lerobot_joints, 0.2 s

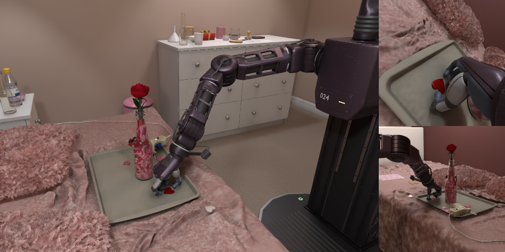R joints 84 22 -119 66 61 -31 57, 644 -87 -1, 2 0 -100, 97 23 2, 24, tips 13 14 90, 13 65 91, 5 36 63, -9 34 56, -18 33 50. Torso joints 437. Camera 861 524 514, -39 -82 -42, -91 42 1
{"j1.pos": 84.3, "j2.pos": 22.2, "j3.pos": -118.9, "j4.pos": 66.0, "j5.pos": 61.0, "j6.pos": -30.6, "j7.pos": 57.3, "grip.pos": 30, "thumb_x.pos": 12.8, "thumb_y.pos": 13.6, "thumb_z.pos": 90.1, "index_x.pos": 13.3, "index_y.pos": 64.7, "index_z.pos": 91.3, "middle_x.pos": 5.5, "middle_y.pos": 36.4, "middle_z.pos": 62.5, "ring_x.pos": -8.5, "ring_y.pos": 33.9, "ring_z.pos": 56.0, "little_x.pos": -18.1, "little_y.pos": 32.8, "little_z.pos": 50.5, "t1.pos": 436.7}

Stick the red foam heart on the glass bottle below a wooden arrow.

{"j1.pos": 83.7, "j2.pos": 22.0, "j3.pos": -118.9, "j4.pos": 65.5, "j5.pos": 60.8, "j6.pos": -30.4, "j7.pos": 57.3, "grip.pos": 31, "thumb_x.pos": 13.8, "thumb_y.pos": 13.6, "thumb_z.pos": 90.1, "index_x.pos": 13.1, "index_y.pos": 64.9, "index_z.pos": 91.5, "middle_x.pos": 5.5, "middle_y.pos": 36.3, "middle_z.pos": 61.8, "ring_x.pos": -8.6, "ring_y.pos": 34.0, "ring_z.pos": 56.2, "little_x.pos": -17.8, "little_y.pos": 32.4, "little_z.pos": 50.3, "t1.pos": 436.6}
